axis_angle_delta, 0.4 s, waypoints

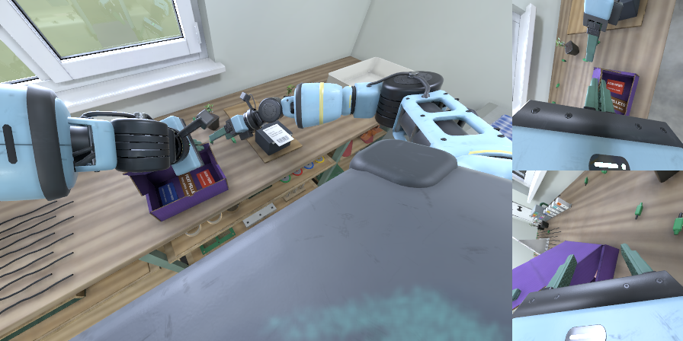R 606 -177 143, 48 68 -56, 38 -73 -56, 82. L 507 -77 231, 57 -41 -71, -77 2 -63, 2. Base. Head -32 53. Camera 149 -39 558, 51 -32 -80, -53 -85 0

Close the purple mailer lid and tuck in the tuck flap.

right position: 1.8 2.3 -0.8; rotation: 0.41 0.65 0.64 11.8
left position: 0.0 0.0 -0.2; rotation: -0.12 0.94 -0.33 0.5; gripper: 0.0
base: 0.0 0.0 0.0
